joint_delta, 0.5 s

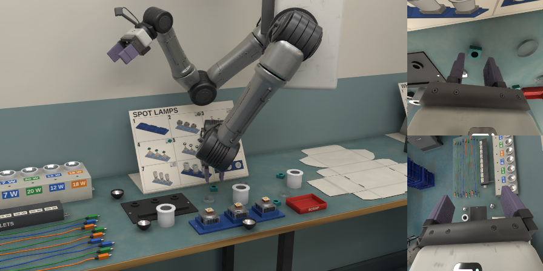R joints 45 4 -31 114 28 -94 19, 555 7 493, 63 50 -60, 56 -82 -10, 94. L joints 31 1 -90 87 31 -87 9, 261 -116 53, 0 0 -100, -98 -19 0, 40. Torso joints 533. Base. Camera 168 1526 746, 8 -95 -31, -100 -8 1

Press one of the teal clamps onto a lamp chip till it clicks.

L495496498480496515494500
